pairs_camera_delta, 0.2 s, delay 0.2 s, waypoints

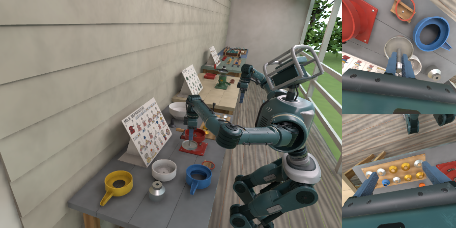R 493 -106 1535, -4 92 40, -35 36 -86, 110. L 107 125 1193, -5 92 40, -7 39 -92, 13. Base. Camera 1497, 4 -92 -40

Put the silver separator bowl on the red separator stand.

R: position x=+0 y=+0 z=+0 rotation rx=-0.1 ry=+0.0 rz=+0.0 | L: position x=+26 y=-45 z=+81 rotation rx=+0.1 ry=+0.4 rz=+0.3 grip=-13 | base forward=+0 left=+0 turn_left=+0.0
